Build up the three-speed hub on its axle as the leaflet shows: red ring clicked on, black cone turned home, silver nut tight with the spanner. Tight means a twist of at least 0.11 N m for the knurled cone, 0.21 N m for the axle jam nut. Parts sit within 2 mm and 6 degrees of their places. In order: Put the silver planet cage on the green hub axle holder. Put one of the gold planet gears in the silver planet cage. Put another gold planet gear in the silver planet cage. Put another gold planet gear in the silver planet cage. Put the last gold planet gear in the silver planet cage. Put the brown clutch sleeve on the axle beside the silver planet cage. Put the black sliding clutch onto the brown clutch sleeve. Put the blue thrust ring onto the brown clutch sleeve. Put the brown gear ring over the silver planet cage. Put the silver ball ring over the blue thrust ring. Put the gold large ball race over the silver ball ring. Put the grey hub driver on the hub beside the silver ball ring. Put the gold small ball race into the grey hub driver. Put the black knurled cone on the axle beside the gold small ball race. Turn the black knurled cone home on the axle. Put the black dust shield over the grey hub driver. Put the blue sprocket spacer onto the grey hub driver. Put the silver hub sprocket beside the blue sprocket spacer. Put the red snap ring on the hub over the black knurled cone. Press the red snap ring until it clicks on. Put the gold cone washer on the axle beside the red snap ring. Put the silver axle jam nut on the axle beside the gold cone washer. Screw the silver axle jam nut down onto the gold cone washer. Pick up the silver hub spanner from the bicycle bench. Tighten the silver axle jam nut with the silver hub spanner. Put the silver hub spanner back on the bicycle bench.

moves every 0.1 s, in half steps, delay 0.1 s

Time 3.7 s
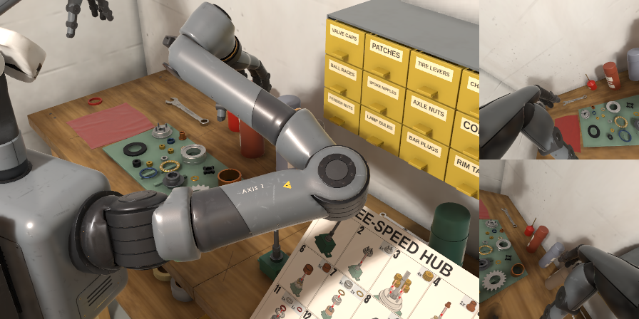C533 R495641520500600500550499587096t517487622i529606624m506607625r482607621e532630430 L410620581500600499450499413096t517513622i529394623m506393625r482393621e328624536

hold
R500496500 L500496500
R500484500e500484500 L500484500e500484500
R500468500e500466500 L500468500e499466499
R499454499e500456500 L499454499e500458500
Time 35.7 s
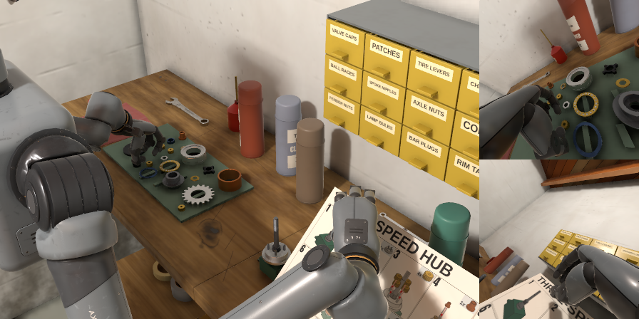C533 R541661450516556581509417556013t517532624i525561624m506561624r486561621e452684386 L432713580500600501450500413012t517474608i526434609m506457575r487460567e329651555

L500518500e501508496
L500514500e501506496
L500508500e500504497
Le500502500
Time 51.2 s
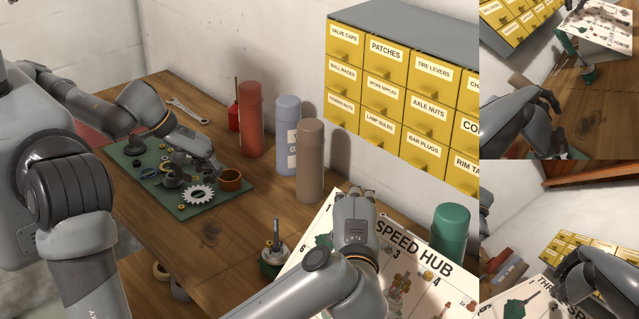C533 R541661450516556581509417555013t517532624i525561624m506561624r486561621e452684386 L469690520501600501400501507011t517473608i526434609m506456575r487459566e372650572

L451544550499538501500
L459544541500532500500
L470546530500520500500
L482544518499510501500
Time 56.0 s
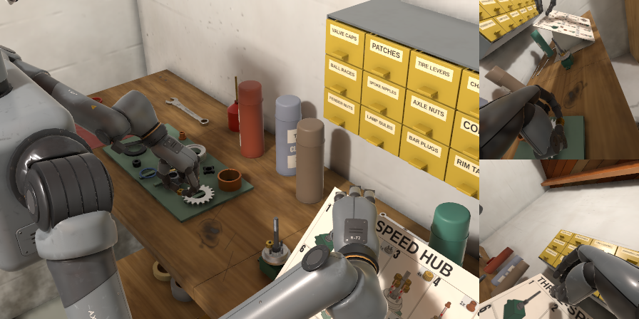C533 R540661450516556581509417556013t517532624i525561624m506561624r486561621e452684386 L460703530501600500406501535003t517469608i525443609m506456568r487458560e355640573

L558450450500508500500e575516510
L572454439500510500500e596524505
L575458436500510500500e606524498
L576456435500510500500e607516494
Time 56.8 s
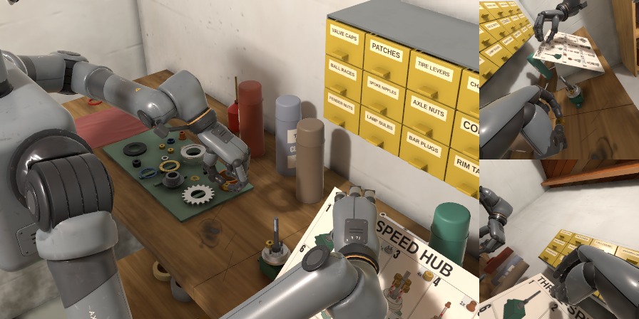C533 R541661450516556581509417556013t517532624i525561624m506561624r486561621e452684386 L489683504500600500412500548003t517469608i525443609m506456568r487458560e395645572

L573470438500508500500
L572480439500508500500
L566490442499508499500
L559498449500508497500
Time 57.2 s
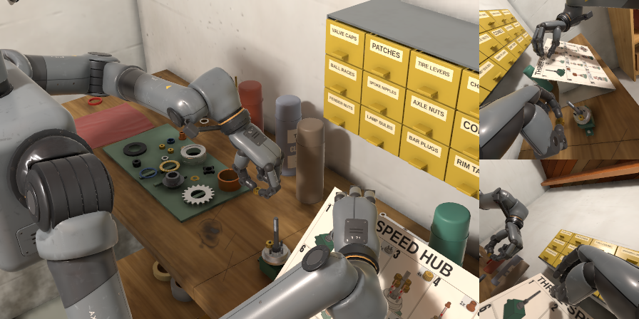C533 R541662450516556581509417556013t517532624i525561624m506561624r486561621e452684386 L505677490499600500416499554003t517469608i525443609m506456568r487458560e415642563

L545510463
L527524479499502499500
L511538491
L503548500
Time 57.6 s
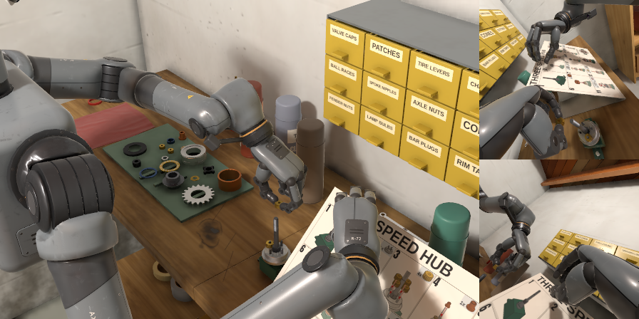C533 R541662450516556581509417555013t517532624i525561624m506561624r486561621e452684386 L514681482500600500417500556003t517469608i525443609m506456568r487458560e425642554

L500550503
L499550501e492516497
L500550500
L499550499
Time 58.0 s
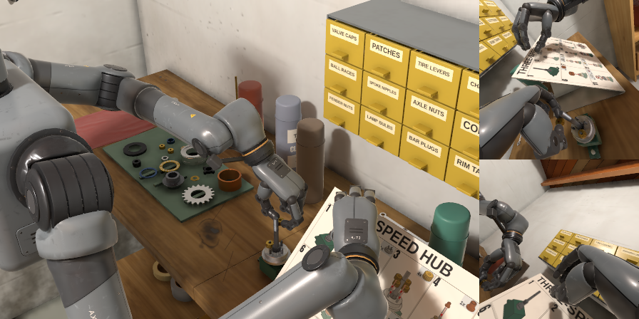C533 R541661450516556581509417556013t517532624i525561624m506561624r486561621e452684386 L514692482500600500417500556003t517469608i525443609m506456568r487458560e424646553

L500540500
L499528501
L499514501
hold
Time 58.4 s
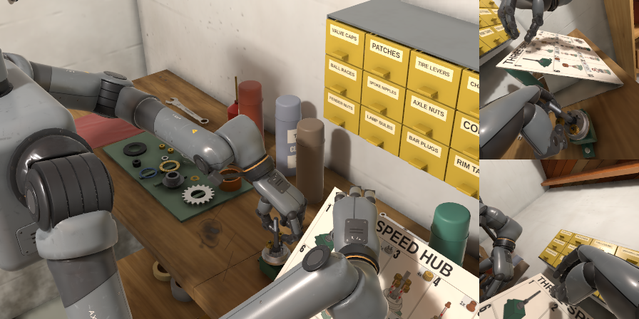C533 R541662450516556581509417556013t517532624i525561624m506561624r486561621e452684386 L514700482500600500417500556003t517469608i525443609m506456568r487458560e423650551

hold
L500500500
hold
Lt501497499m500500499
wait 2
L500504497
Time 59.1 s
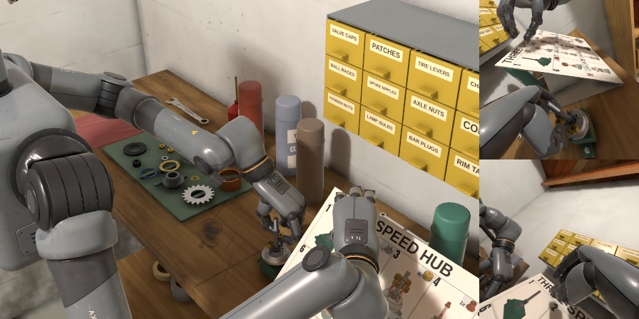C533 R541662450516556581509417556013t517532624i525561624m506561624r486561621e452684386 L514700482500600500417500556003t517469608i525443609m506456567r487458560e423650551

L501508496
L503506497
L503502500
L499502501
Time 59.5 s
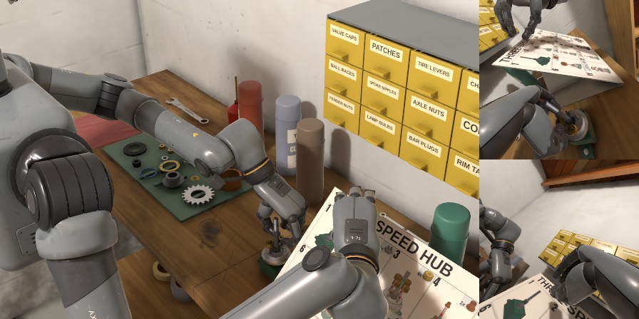C533 R541661450516556581509417556013t517532624i525561624m506561624r486561621e452684386 L514701482500600500417500556003t517469608i525443609m506456567r487458560e423651551

hold
L497500500
L499500499
hold
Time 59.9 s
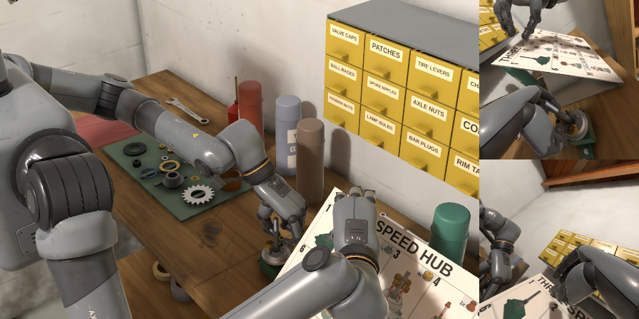C533 R541662450516556581509417556013t517532624i525561624m506561624r486561621e452684386 L514701482500600500417500556003t517469608i525443609m506456567r487458560e423651551

L500500497
L501500499
L501500501
hold
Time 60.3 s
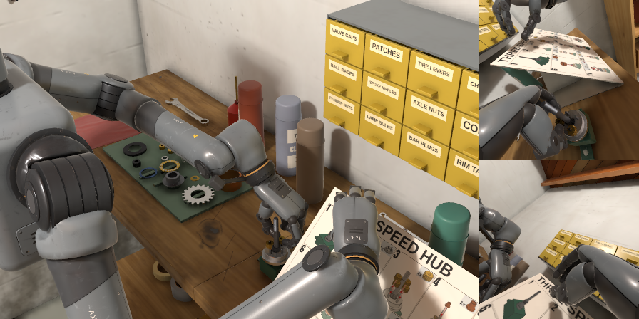C533 R541661450516556581509417556013t517532624i525561624m506561624r486561621e452684386 L514701481500600500417500556003t517469608i525443609m506456567r487458560e423651550

L500502503
hold
L497504500
L499502499
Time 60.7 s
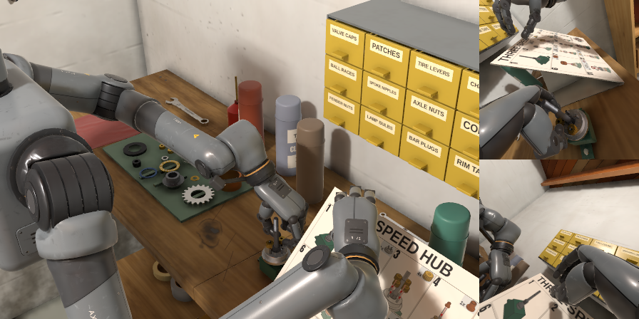C533 R541662450516556581509417556013t517532624i525561624m506561624r486561621e452684386 L514702482500600500417500556003t517469608i525443609m506456567r487458560e423651551

hold
hold
hold
L500504500
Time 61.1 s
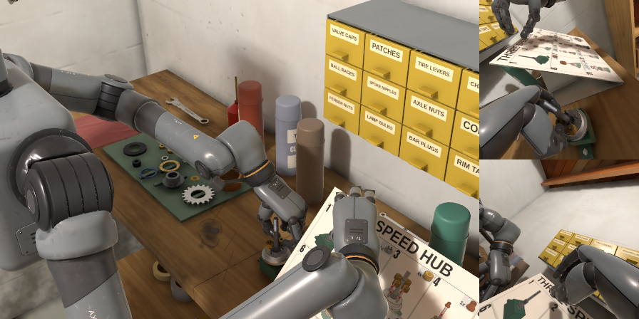C533 R541662450516556581509417556013t517532624i525561624m506561624r486561621e452684386 L514702481500600500417500556003t517469608i525443609m506456567r487458560e423651550

L500506500
L499508501
L499506501
L500504500
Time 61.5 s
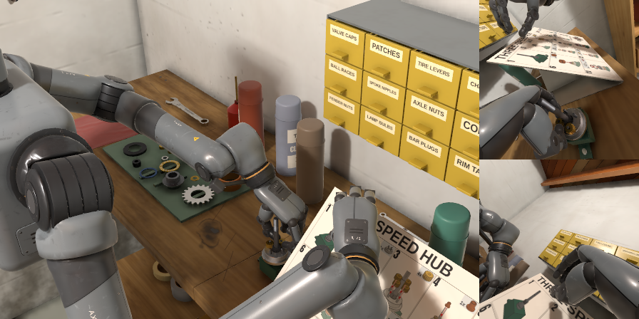C533 R541662450516556581509417556013t517532624i525561624m506561624r486561621e452684386 L514703482500600500417500556003t517469608i525443609m506456567r487458560e423652550

hold
hold
hold
L497500503500484500500
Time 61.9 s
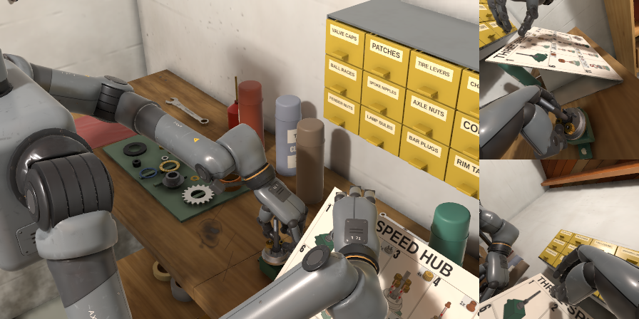C533 R541661450516556581509417556013t517532624i525561624m506561624r486561621e452684386 L514704482500600500417500556003t517469608i525443609m506456567r487458560e423652550

L493500507500470500500
L490500507500464500500
L490500507501462499500
L490500504501462499500
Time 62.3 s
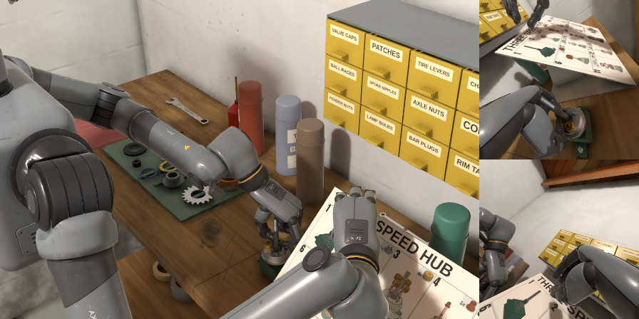C533 R541662450516556581509417556013t517532624i525561624m506561624r486561621e452684386 L513704483500600500407500537003t517469608i525443609m506456567r487458560e420656549

L492500503500464500500
L493500501500464500500
L492500500500464500500e499516484
L490500501500464500500
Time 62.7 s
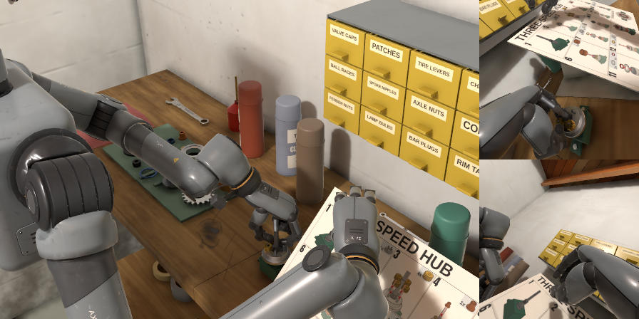C533 R541662450516556581509417556013t517532624i525561624m506561624r486561621e452684386 L511704484500600500400500509003t517469608i525443609m506456567r487458560e418661546

L492500500500464500500
L492500500500464500500
L493500499500462500500
L493500499501462501500
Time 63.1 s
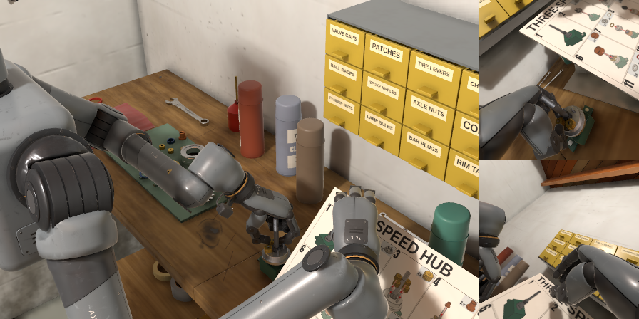C533 R541661450516556581509417556013t517532624i525561624m506561624r486561621e452684386 L509704484500600499402500481003t517469608i525443609m506456567r487458560e418665542

L493500499503464500500
L493500499501464499500
L492500497500464500500e511506472
L493500496500464500500
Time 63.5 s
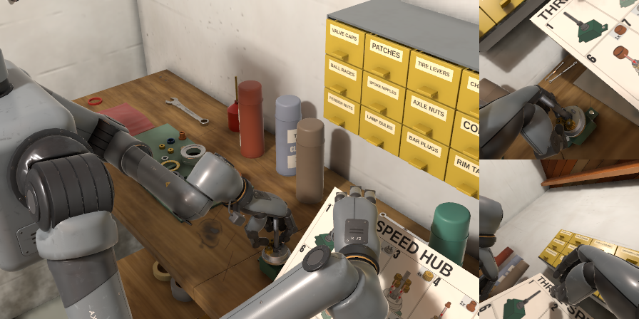C533 R541662450516556581509417556013t517532624i525561624m506561624r486561621e452684386 L508704483501600500411501454003t517469608i525443609m506456567r487458560e419668535

L494500497500464500500
L494500497500464500500
L494500497500466500500
L494500497501478501500
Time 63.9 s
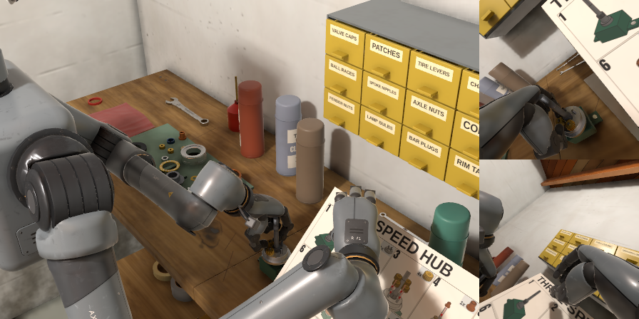C533 R541662450516556581509417556013t517532624i525561624m506561624r486561621e452684386 L507704483500600500427500431003t517469608i525443609m506456567r487458560e422670527

hold
hold
hold
hold
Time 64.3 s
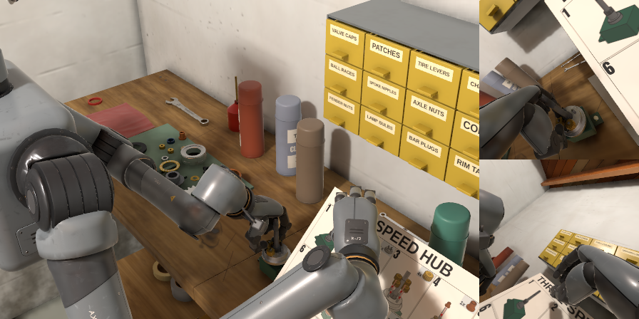C533 R541662450516556581509417556013t517532624i525561624m506561624r486561621e452684386 L507704483500600501432500427003t517469608i525443609m506456567r487458560e422670524

Lt500499500i500501500
Lt500501500i500499500
Lt500502500
Lt500502500i500498500
Lt500503500i500497500
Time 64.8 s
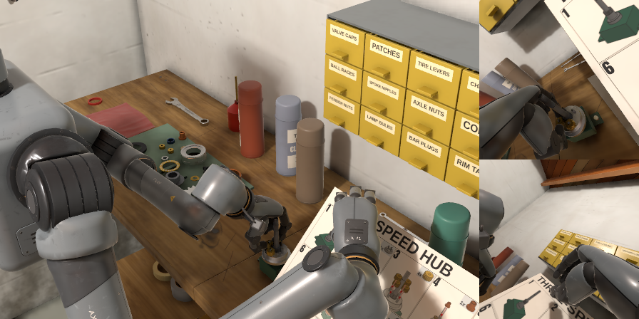C533 R541662450516556581509417555013t517532624i525561624m506561624r486561621e452684386 L506704483500600501432500427004t517470608i525442610m506456567r487458560e423670524

Lt500504500i500496500
Lt500502500i500495500m500500502r500500501
Lt500499500i500497499m500500504r500501504
Lm500500506r500501505
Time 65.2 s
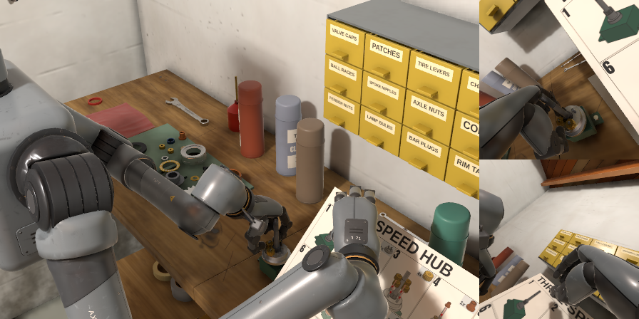C533 R541661450516556581509417555013t517532624i525561624m506561624r486561621e452684386 L506704483500600501432500427010t517473608i525438610m506456567r487458560e422670524

Lm500500505r500501505
Lm500500504
Lr500500502
hold
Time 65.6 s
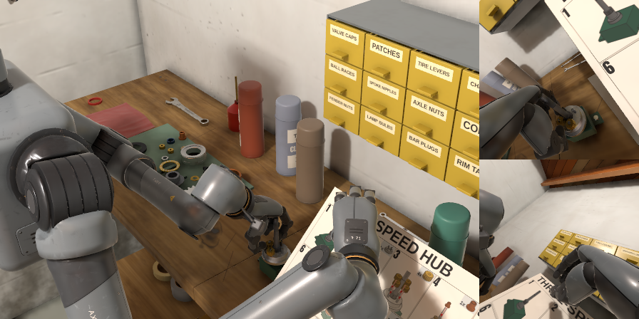C533 R541661450516556581509417556013t517532624i525561624m506561624r486561621e452684386 L506704483500600501432500427008t517471608i525436609m506456574r487460566e422670524

Lr500500501
L500496500
L500476500
L500452500
L500436500e521478510
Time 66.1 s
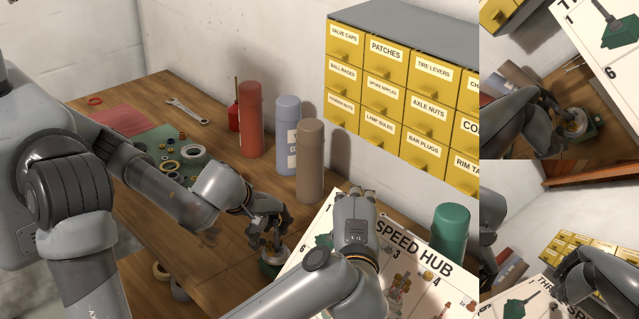C533 R541662450516556581509417556013t517532624i525561624m506561624r486561621e452684386 L506700483500600501432500427008t517471608i525436609m506456575r487460567e423670524

L499428499e531462523
L500424500e535450527
L501424501t500503500i500498500e534442528
L497430506e528442531
